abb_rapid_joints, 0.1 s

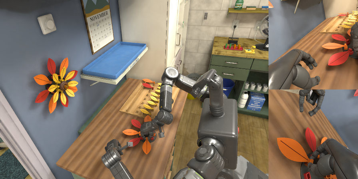R joints 125 3 -105 114 66 -77 96, 431 88 36, 5 -11 -99, 95 32 1, 0, tips 15 35 124, 17 56 126, 6 45 63, -10 43 56, -22 42 51. L joints 66 63 -39 100 102 -65 -6, 533 249 63, -8 -37 -93, -78 60 -17, 26, tips 15 -26 124, 24 -68 126, 6 -67 125, -10 -40 66, -21 -39 60. Torso joints 147. Base. Camera 145 752 920, 38 -73 -57, -90 -42 -6
T_ROB_R: MoveAbsJ [124.6,3.1,-104.6,113.6,66.5,-77.3,95.6], vmax, fine, tool0;
T_ROB_R: g_MoveTo 0.1;
T_ROB_R: Set_thumb [15.4,35.3,123.6];
T_ROB_R: Set_index [16.8,56.2,125.6];
T_ROB_R: Set_middle [6.3,44.5,62.8];
T_ROB_R: Set_ring [-10.1,43.2,55.6];
T_ROB_R: Set_little [-21.8,41.6,50.9];
T_ROB_L: MoveAbsJ [65.9,62.7,-39.3,99.8,102.2,-65.3,-6.3], vmax, fine, tool0;
T_ROB_L: g_MoveTo 26.3;
T_ROB_L: Set_thumb [15.0,-26.1,124.5];
T_ROB_L: Set_index [23.5,-67.5,125.7];
T_ROB_L: Set_middle [6.2,-67.4,125.1];
T_ROB_L: Set_ring [-9.7,-40.0,66.3];
T_ROB_L: Set_little [-21.3,-39.1,59.7];
Set_torso [147.0];
Set_base [0.0,0.0,0.0];

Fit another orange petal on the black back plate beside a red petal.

T_ROB_R: MoveAbsJ [124.2,2.9,-104.9,113.6,66.1,-77.2,95.8], vmax, fine, tool0;
T_ROB_R: g_MoveTo 0.0;
T_ROB_R: Set_thumb [16.5,47.5,119.5];
T_ROB_R: Set_index [18.9,41.5,119.7];
T_ROB_R: Set_middle [6.2,44.6,62.8];
T_ROB_R: Set_ring [-10.3,43.6,55.3];
T_ROB_R: Set_little [-21.4,41.6,51.0];
T_ROB_L: g_MoveTo 26.5;
T_ROB_L: Set_thumb [15.2,-26.5,124.1];
T_ROB_L: Set_index [23.6,-67.6,126.0];
T_ROB_L: Set_middle [6.2,-67.5,125.1];
T_ROB_L: Set_ring [-9.7,-40.0,66.6];
T_ROB_L: Set_little [-21.0,-39.3,59.8];
Set_base [0.2,0.0,0.0];
